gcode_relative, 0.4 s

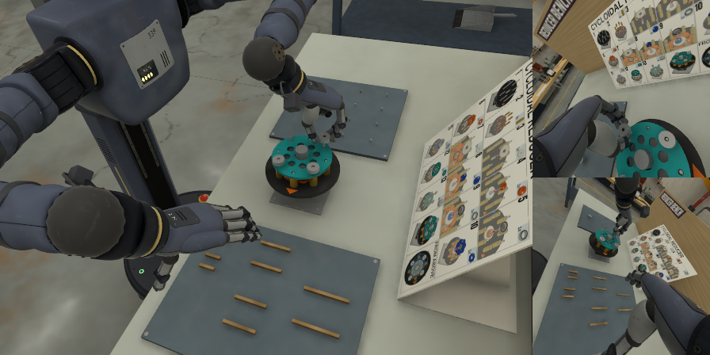R 539 -359 192, 0 0 -100, 34 94 0, 96, tips 15 -26 115, 21 119 115, 4 121 117, -12 121 113, -28 117 92. L 553 15 129, 0 0 -100, -70 -71 0, 17, tips 15 -31 124, 24 -63 125, 7 -62 125, -11 -43 56, -22 -42 51. Base. Camera 830 -571 707, -41 55 -73, 85 51 -9

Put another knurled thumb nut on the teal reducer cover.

T2 G91 G1 X0.1 Y-0.3 Z-9.0 A0.0 B0.0 C0.0 S2.0
